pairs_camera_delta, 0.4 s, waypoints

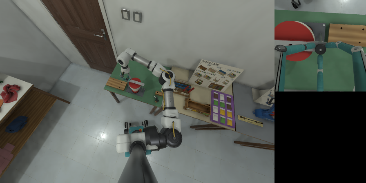R -106 -135 971, 0 40 92, -69 -66 29, 31, tips 0 -21 199, 19 12 199, -19 11 199. Base. Camera 1077, 0 -39 -92

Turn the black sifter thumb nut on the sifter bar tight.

position x=+0 y=+0 z=+0 rotation rx=+0.0 ry=-2.8 rz=-6.2 grip=+6 thumb thumb_x=+0 thumb_y=-4 thumb_z=+1 index index_x=+3 index_y=+1 index_z=+0 middle middle_x=-1 middle_y=+1 middle_z=+0 | base forward=+0 left=+0 turn_left=+0.0
